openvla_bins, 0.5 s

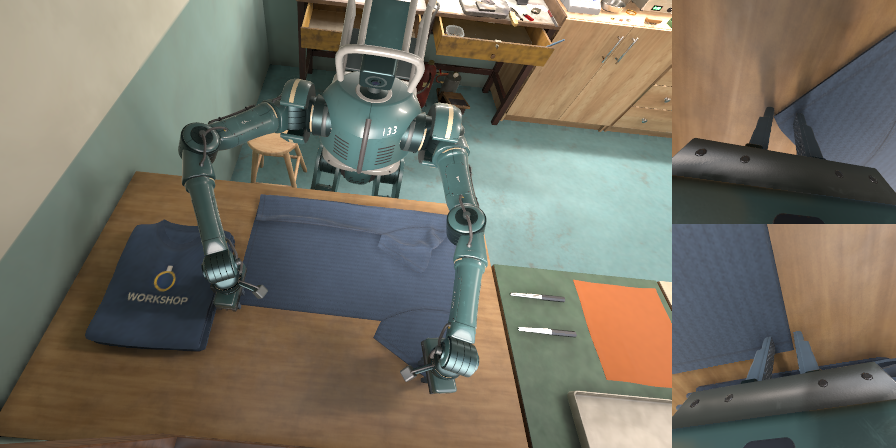R -266 204 856, -7 54 84, -9 84 -54, 28. L 223 370 791, -7 53 84, -4 -85 53, 29. Base. Camera 1663, 7 -54 -84

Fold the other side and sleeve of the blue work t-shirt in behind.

128 128 128 128 128 128 53 128 128 128 128 128 128 54 128 128 128
